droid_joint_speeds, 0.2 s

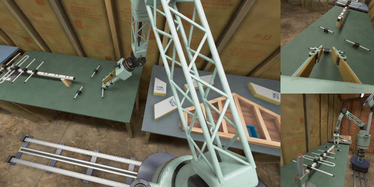R joints -29 55 113 91 49 16, 560 590 73, -24 73 -64, 95 31 0, 42. Torso joints 163. Base. Camera 49 223 799, 54 10 -84, 18 -98 0

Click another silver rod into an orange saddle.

[-0.03, 0.08, -0.03, 0.08, 0.00, -0.08, 0.76, 0.000, 0.000, 0.000, 0.00]
